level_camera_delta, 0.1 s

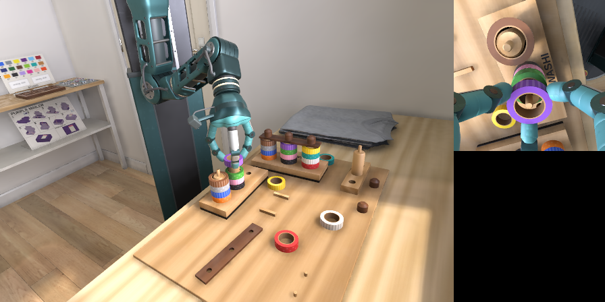R -15 324 605, 0 100 0, -11 0 99, 40, tips 0 -28 152, 25 14 152, -24 14 152. Base. Camera 436, -4 45 89, 100 10 0

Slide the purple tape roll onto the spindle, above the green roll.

R500513500500500500485t500508497i490494496m510495497 B500500500
